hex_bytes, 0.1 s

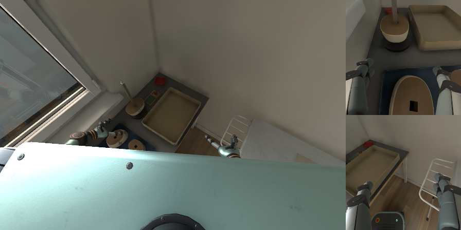R 259 623 170, 3 63 77, 100 1 -4, 126, tips 0 -75 146, 12 74 147, -12 74 147. L -400 786 298, 50 64 59, 76 0 -65, 126, tips 0 73 145, 12 -71 147, -12 -71 146. Base. Head 4 64. Camera 897, 0 90 44, 100 0 0

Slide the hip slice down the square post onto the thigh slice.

80080080080080080000080080080080080080080080080073184472C7D27F8828000800800800800800800800800800800800800800800
